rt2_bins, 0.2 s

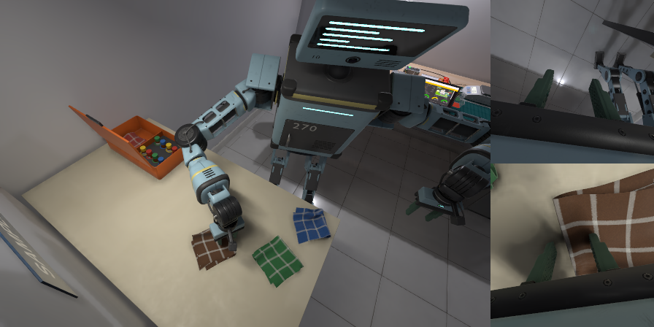R 509 -273 19, -1 -1 -100, 62 -78 0, 50. L 336 389 151, -6 2 -100, -18 -98 0, 54. Base. Camera 851 -185 831, -66 -8 -74, -19 98 6

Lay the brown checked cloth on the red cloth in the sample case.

0 128 128 124 128 128 128 139 128 128 128 128 128 128 129 128 128 128
